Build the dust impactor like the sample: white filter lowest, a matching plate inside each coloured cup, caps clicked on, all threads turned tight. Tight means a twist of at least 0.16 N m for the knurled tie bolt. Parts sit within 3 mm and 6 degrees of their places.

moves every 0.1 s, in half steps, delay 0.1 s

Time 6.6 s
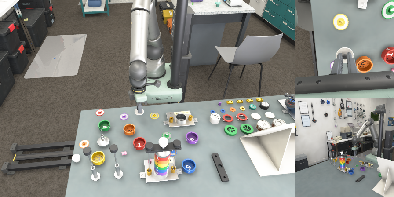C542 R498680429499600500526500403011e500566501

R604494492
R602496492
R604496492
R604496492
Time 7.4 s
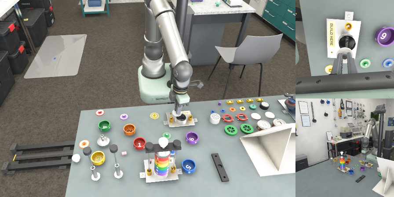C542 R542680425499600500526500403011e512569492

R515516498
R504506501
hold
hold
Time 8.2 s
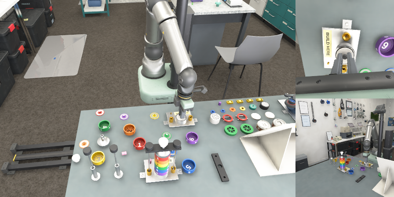C542 R544688425500600500526500403011e513571487

R500520500
R500508500
hold
hold
R500500500
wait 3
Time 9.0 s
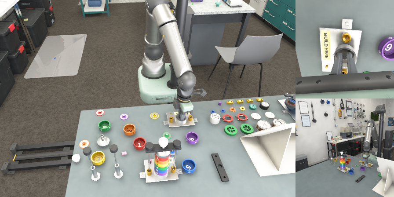C542 R544691425500600500526500403011e513572486

R500500500500500500510
R500500500500500500506
hold
hold
R500492500
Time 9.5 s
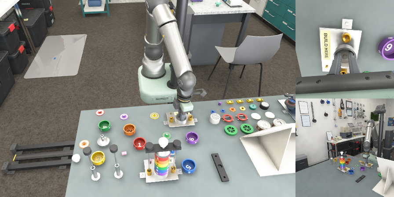C542 R544691425500600500526500403017e513572486

R500472500
R503458494
R506462481
R508476473500496500540
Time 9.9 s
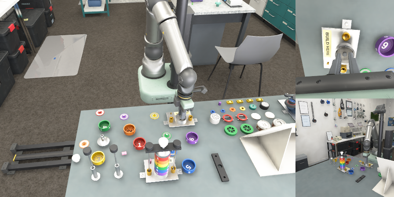C542 R544684424500600500526500403017e513571489

R508488473500490500540
R509494475500484500538
R511498470500474500500
R512500460500468500500
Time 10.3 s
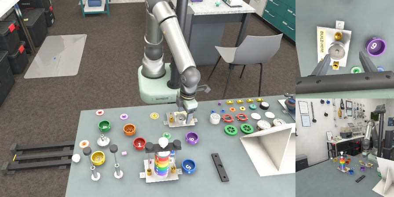C542 R546681418500600500536500407072e513573484

R517500448500468500500
R518500444500468500500
R519502449500466500500
R513502458499468499500
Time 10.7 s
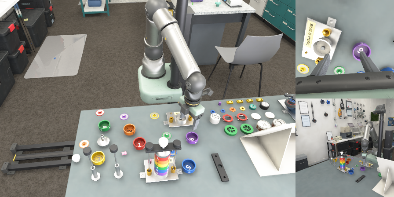C542 R550681406500600500558500419072e513580475

R511502470499476499500
R509504475500484500500
R510510474
R509512475
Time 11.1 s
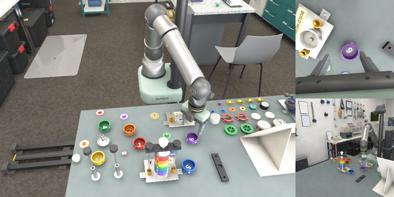C542 R552682400500600500571500429072e513584469

hold
hold
hold
hold
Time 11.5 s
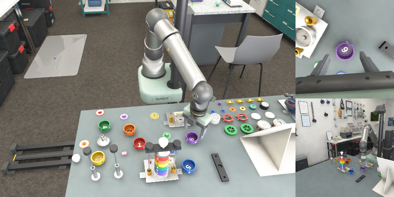C542 R553683397500600500571500429072e513585468

R500522500
R499542499
R500548497499498501500
R500538500
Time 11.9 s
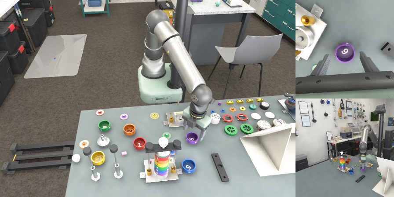C542 R553689397500600500571500430072e514588466

R500522500500500500500
R500508500
hold
hold
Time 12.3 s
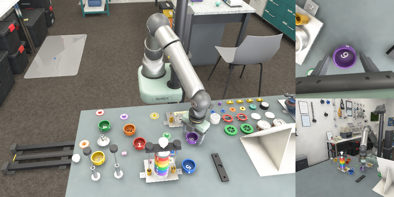C542 R553694397500600500571500430072e514589465

R500500500500500500460
R500500500500500500460
R500500500500500500460
R500500500500500500490
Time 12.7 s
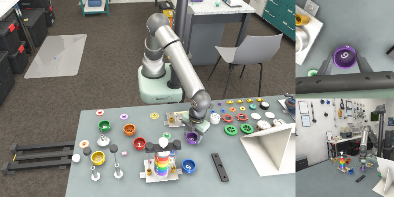C542 R553694397500600500571500430054e514589465

R500496500500500500490
R500478500500500500490
R499458501
R496450513
R492450527
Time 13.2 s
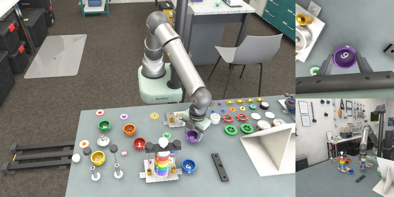C542 R553688398500600500571500430054e514585468

R481456551
R475466569
R478478566
R482490553
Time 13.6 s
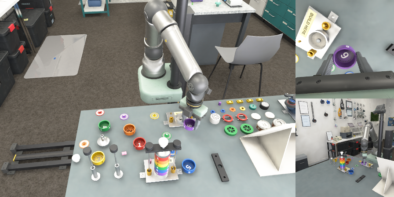C542 R549679410500600499571500430054e511575481

R480498555
R478502564
R484512550
R490520529
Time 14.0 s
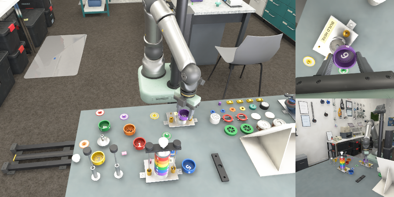C542 R544679422500600499571500430054e510570490

R495516512
hold
hold
hold
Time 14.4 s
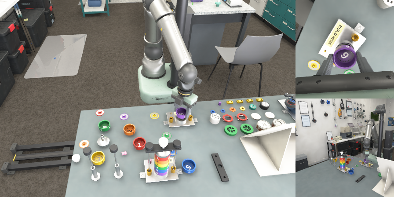C542 R544681425500600500571500430054e510570490

R500510500
R501520501
R501522501
R500518500
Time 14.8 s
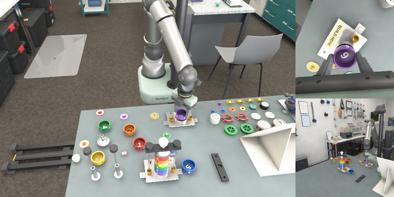C542 R544685425500600500571500430054e510571488

R500510500
R500504500
hold
hold
R500500500500500500513
